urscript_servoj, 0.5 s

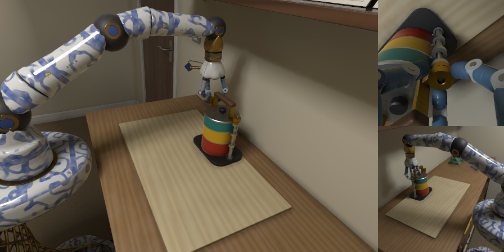R joints -12 54 -23 44 19 81 -23, 689 36 203, 6 -1 -100, 95 32 5, 29, tips 0 -22 144, 17 11 144, -22 11 146. Torso joints 581. Base. Camera 242 -639 589, 39 74 -54, 90 -44 5
servoj([-0.2138, 0.9448, -0.4085, 0.7697, 0.3250, 1.4153, -0.3935])
rq_move(203)
set_thumb([0.000, -0.022, 0.144])
set_index([0.017, 0.011, 0.144])
set_middle([-0.022, 0.011, 0.146])
set_torso([0.581])
set_base([0.000, 0.000, 0.0000])

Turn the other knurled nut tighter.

servoj([-0.1472, 0.9456, -0.2739, 0.7372, 0.2454, 1.4356, -1.0207])
rq_move(193)
set_thumb([0.000, -0.025, 0.146])
set_index([0.021, 0.013, 0.146])
set_middle([-0.022, 0.012, 0.147])
set_base([0.000, 0.000, 0.0003])
